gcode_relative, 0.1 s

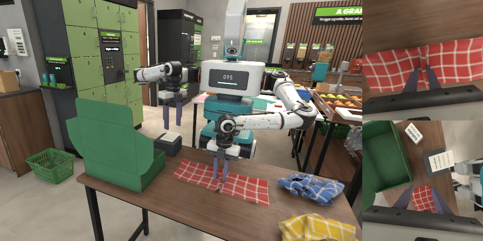R 428 -179 202, 0 0 -100, -91 41 0, 60. L 470 76 14, 0 0 -100, 1 100 0, 27. Base. Camera 1186 205 558, -85 -38 -36, -42 91 2

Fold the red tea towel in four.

T2 G91 G1 X0.0 Y0.1 Z0.9 A0.0 B0.0 C0.0 S19.7
